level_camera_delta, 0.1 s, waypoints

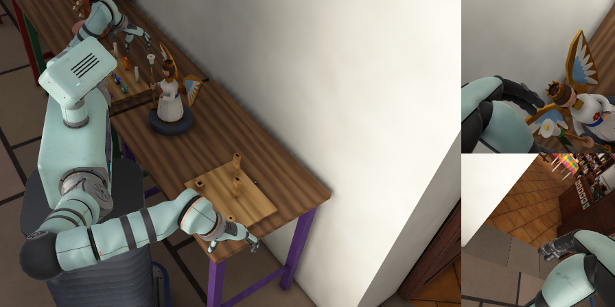R 64 943 586, 0 100 0, 99 0 15, 81, tips 13 -10 103, 18 89 104, 3 90 105. L -286 1044 1513, 0 100 8, -92 3 -39, 56, tips 13 -5 104, 20 -73 106, 6 -74 105. Base. Camera 1433, 5 73 69, 100 -6 0

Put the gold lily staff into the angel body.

done
